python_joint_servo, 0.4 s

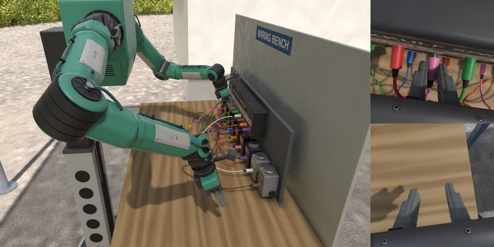R joints 18 82 -61 117 33 -41 59, 430 -454 174, 42 0 -91, 0 -100 0, 36. L joints 30 33 -47 103 26 -82 46, 604 196 207, 41 0 -91, 0 -100 0, 14. Torso joints 904. Base. Camera 280 -1105 755, 6 90 -44, 100 -7 -2
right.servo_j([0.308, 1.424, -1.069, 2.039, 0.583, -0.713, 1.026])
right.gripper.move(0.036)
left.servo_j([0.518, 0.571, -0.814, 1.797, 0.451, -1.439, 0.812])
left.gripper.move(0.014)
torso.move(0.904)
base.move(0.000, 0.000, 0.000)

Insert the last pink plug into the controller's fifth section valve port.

right.servo_j([0.315, 1.414, -1.068, 2.028, 0.598, -0.719, 1.010])
left.servo_j([0.559, 0.539, -0.811, 1.713, 0.462, -1.415, 0.775])
left.gripper.move(0.000)
